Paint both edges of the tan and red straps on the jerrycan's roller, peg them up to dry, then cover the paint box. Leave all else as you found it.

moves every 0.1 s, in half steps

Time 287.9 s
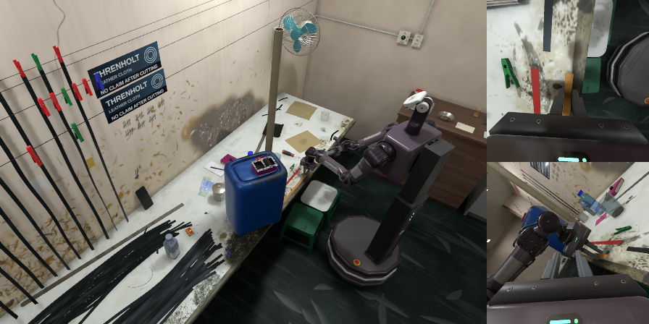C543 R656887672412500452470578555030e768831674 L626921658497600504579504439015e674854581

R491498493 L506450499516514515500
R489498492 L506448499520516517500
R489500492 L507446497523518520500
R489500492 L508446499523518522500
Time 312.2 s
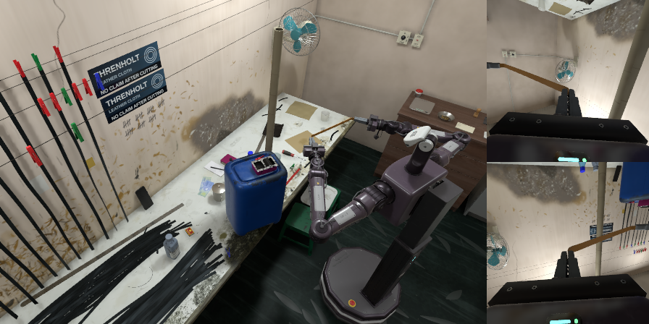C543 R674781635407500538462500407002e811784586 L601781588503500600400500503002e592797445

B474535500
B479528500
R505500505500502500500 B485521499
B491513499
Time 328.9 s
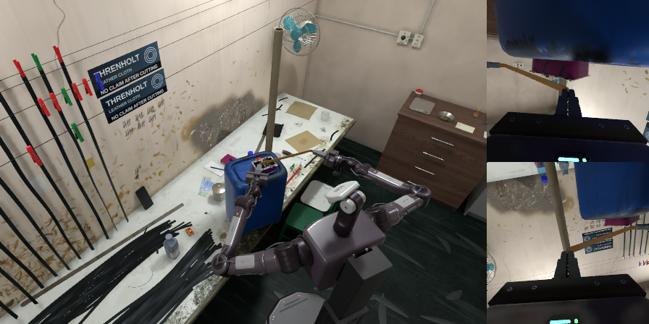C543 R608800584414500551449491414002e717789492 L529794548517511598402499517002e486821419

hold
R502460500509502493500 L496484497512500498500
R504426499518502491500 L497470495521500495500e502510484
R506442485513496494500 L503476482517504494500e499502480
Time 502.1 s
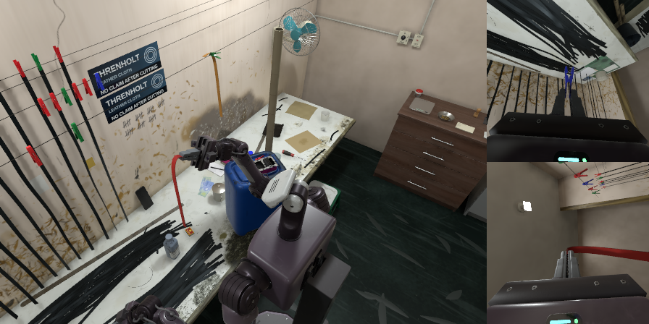C543 R457667429445452432469588463002e527767487 L386815352427568492498486401010e503801315

hold
hold
hold
hold
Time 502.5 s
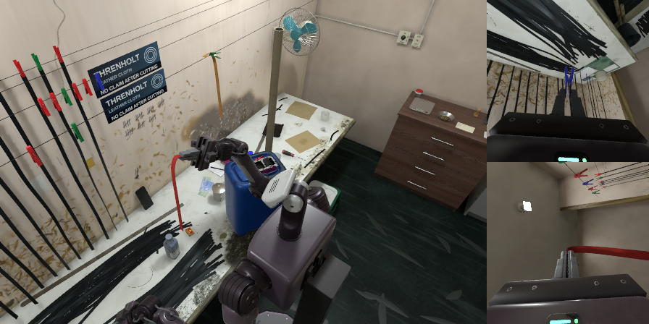C543 R457667429445452432469588463002e527767487 L386815352427568492498486401010e503801315

hold
hold
hold
hold
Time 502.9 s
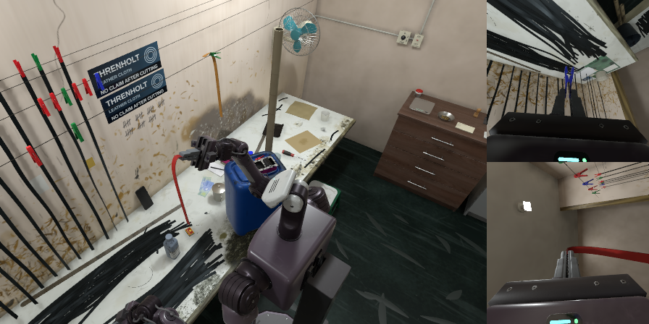C543 R457667429445452432469588463002e527767487 L386815352427568492498486401010e503801315

hold
hold
hold
hold
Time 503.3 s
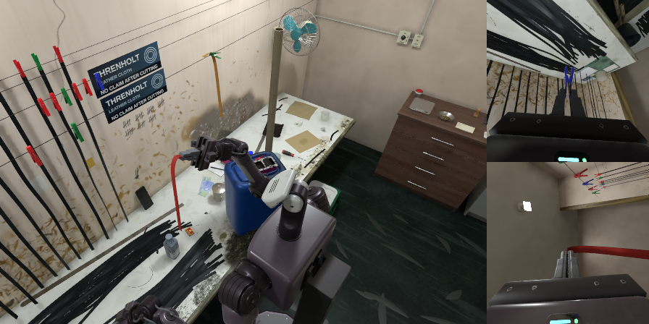C543 R457667429445452432469588463002e527767487 L386815352427568492498486401010e503801315

hold
hold
hold
hold
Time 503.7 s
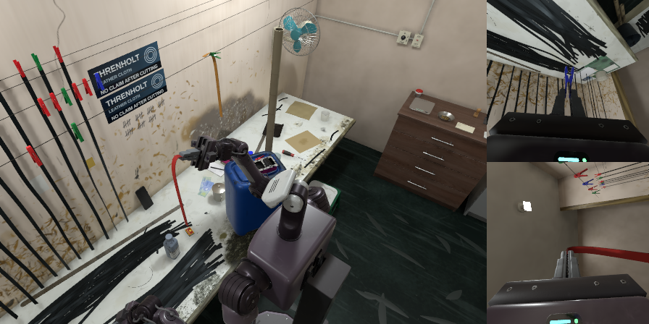C543 R457667429445452432469588463002e527767487 L386815352427568492498486401010e503801315

hold
hold
hold
hold
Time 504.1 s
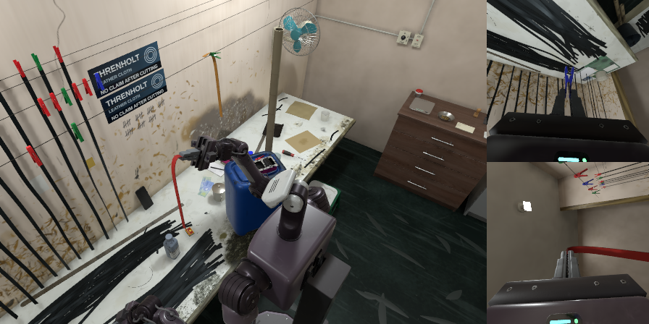C543 R457667429445452432469588463002e527767487 L386815352427568492498486401010e503801315

hold
hold
hold
hold
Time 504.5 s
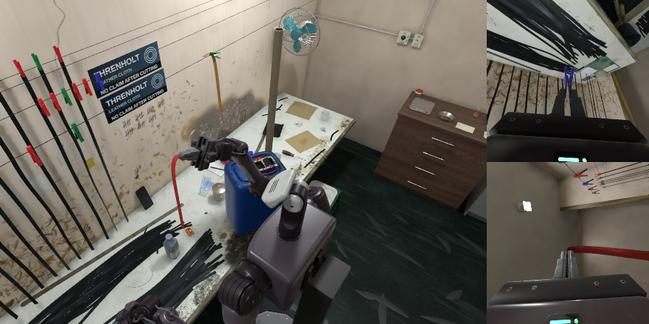C543 R457667429445452432469588463002e527767487 L386815352427568492498486401010e503801315

hold
hold
hold
R501498506 L501470522504506515500
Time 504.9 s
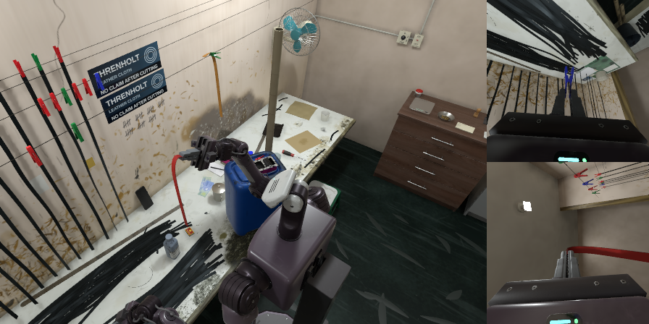C543 R457667429445452432469588463002e527767487 L386815352427568492498486401010e503801315

R500496516498498500500 L499438548510512530500
R499494522496498499500 L499416562514516539500
R498492526494498499500 L500402569517518545500
R498490528494498499500 L504396567519520549500
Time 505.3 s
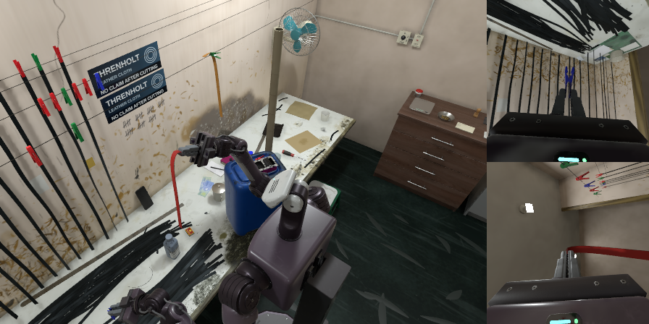C543 R456665433445451433470587460002e527767487 L385797365411545507489495401010e501795306

R496492530496498499500 L510396564519520551500
R496492530496498499500 L515392561520518552500
R495490532494498499500 L520390558524518554500e499504506
R495490534494500501500 L528390553526516555500e501506508
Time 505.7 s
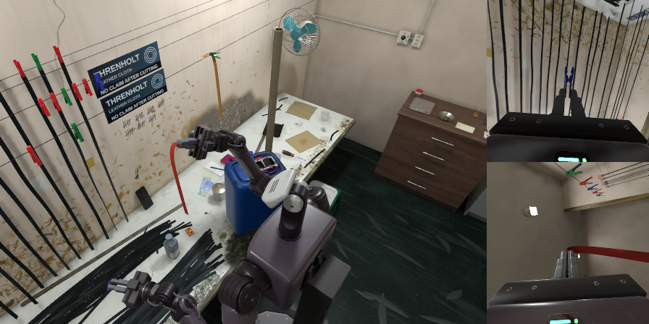C543 R454663440446448434472586457002e528765488 L388773379403505525475504403010e501794304

R493490531494500501500 L536388546526516557500e498512516
R493488533494498499500 L542386541526514557500e495516521
R495488536494498499500 L549390538526514557500e488518526
R494490538494500499500 L554390532526512555500e481520532
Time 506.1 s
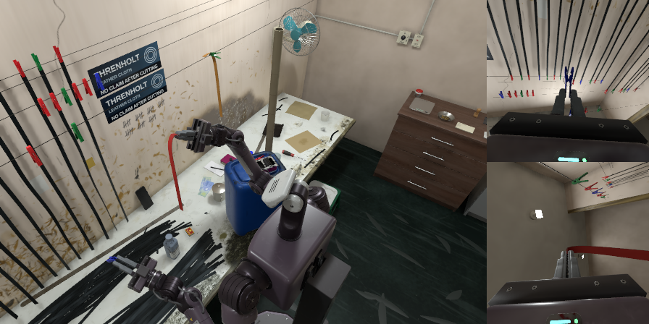C543 R452660448446446435472584453002e527763489 L396748388414460532462510408010e500797309

R492488537492500499500 L560394529526510553500e474522539
R493488535492500499500 L567396528523506550500
R493488535494500499500 L569400527521504548500
R494488538494500499500 L570404529518504543500
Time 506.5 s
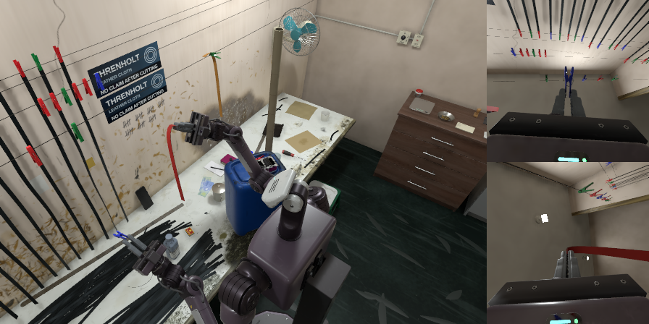C543 R449657456446443438473581449002e527761490 L410724395437426525453510412010e494802318

R494490538494500499500 L572410533512502540500
R493490533494500499500 L571412539509500536500
R493488531496500499500 L568416545505500531500
R493490533496500499500 L567418553500500528500
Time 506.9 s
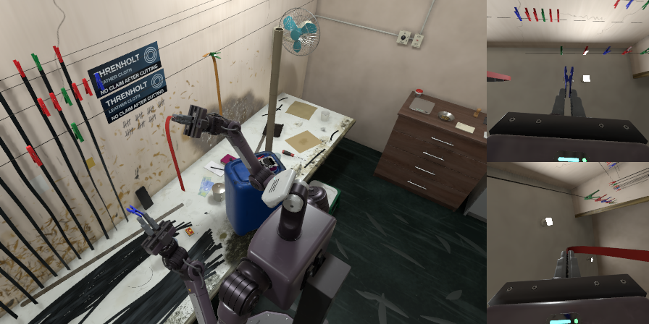C543 R447655465446441440473580445002e527758492 L425704403460410519451504413010e483804330

R495490534496500499500 L564420558496500526500
R494490529494502499500 L561422566493500521500
R494490527 L556426569489502519500
R496492526496500499500 L550432572485502516500
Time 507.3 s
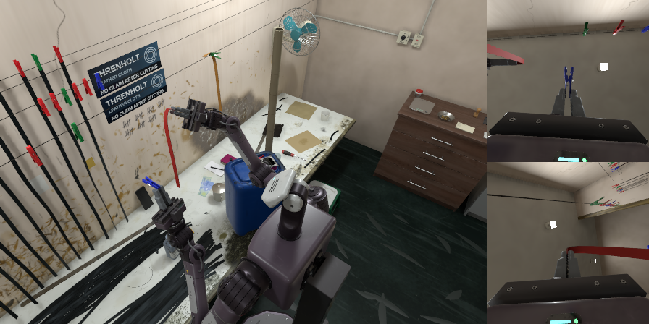C543 R445652472445439443473578443002e527755493 L438687418475406523451492413010e470802345

R496492524496500499500 L545434578484502512500
R496492524 L542436583482502509500
R498492524498500500500 L540438585478504509500
R497494522496500499500 L535440588477504507500
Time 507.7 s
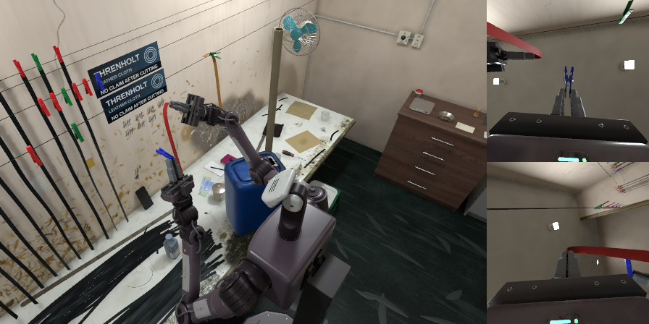C543 R444651478445438444474577441002e527751494 L448672436484408536451476416010e458794362

R495494519 L533440590477506505500e452440574
R497494520498502500500 L531440592477508505500
R497494520496502499500 L526444593475506502500
R498494516 L521456578480506501500
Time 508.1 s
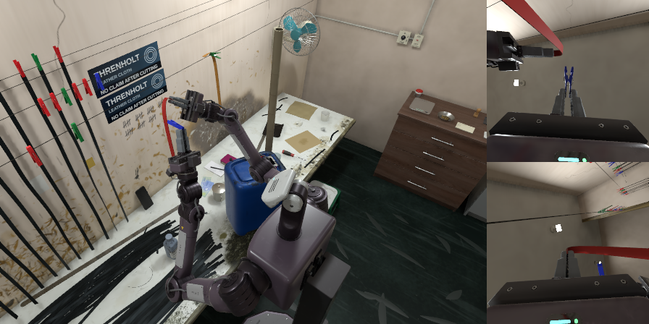C543 R442649483444437446474575440002e527749495 L455658457490415551449460424010e450779379

R501496508 L516468557484506500500
R502500502 L506484527
L501498504496500499500
R501500496 L498502498
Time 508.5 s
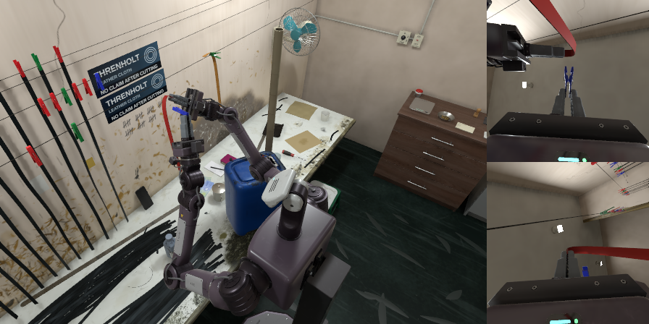C543 R442649485444437446474575439002e527748495 L457654465491419558447455428010e448773384

hold
L500502498
hold
hold
